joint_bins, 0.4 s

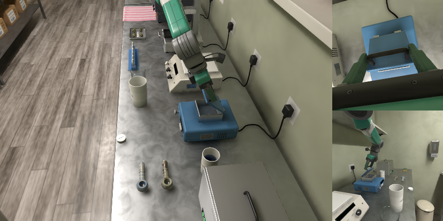R joints 13 82 107 67 -59 -71 -92, 523 -428 197, 47 1 -88, 2 -100 -1, 78. Torso joints 472. Camera 293 -1120 771, 6 72 -69, 100 -9 0

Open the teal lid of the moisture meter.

144 127 113 64 95 136 189 174 128
